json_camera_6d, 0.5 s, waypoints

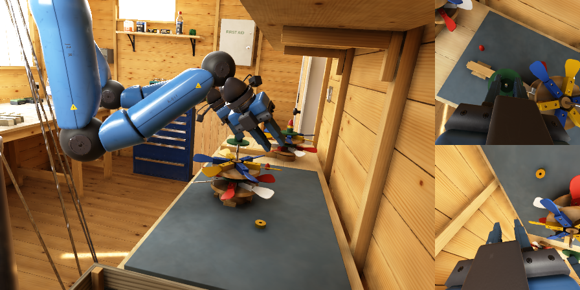R 138 -7 704, 61 71 35, -74 35 57, 30. L 80 -38 1049, 54 80 24, 3 27 -96, 29. Base. Camera 432, 8 -96 -27
{"right": {"position": [0.138, -0.007, 0.704], "rotation": [-0.282, 0.609, -0.741, -0.742, 0.351, 0.571], "gripper": 0.030}, "left": {"position": [0.080, -0.038, 1.049], "rotation": [0.839, -0.530, -0.125, 0.028, 0.271, -0.962], "gripper": 0.029}, "base": [0.000, 0.000, 0.000]}

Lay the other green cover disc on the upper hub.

{"right": {"position": [0.138, -0.007, 0.704], "rotation": [-0.282, 0.610, -0.741, -0.743, 0.350, 0.571], "gripper": 0.030}, "left": {"position": [0.071, -0.055, 0.869], "rotation": [0.808, -0.492, -0.324, -0.228, 0.247, -0.942], "gripper": 0.000}, "base": [0.000, 0.000, 0.000]}
